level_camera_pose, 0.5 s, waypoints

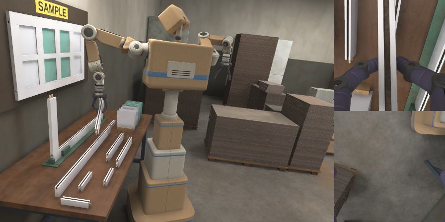R 500 226 1797, 0 100 0, -95 0 -30, 126, tips 0 -74 146, 0 74 147. L -403 486 1373, 6 100 -3, -99 6 -12, 11, tips 0 13 145, 0 -14 146. Base. Camera 1453, 3 30 95, 99 -11 0
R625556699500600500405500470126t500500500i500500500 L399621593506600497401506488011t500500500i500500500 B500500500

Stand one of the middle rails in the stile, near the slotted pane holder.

L390617629504584554400505500000t500470483i500544468
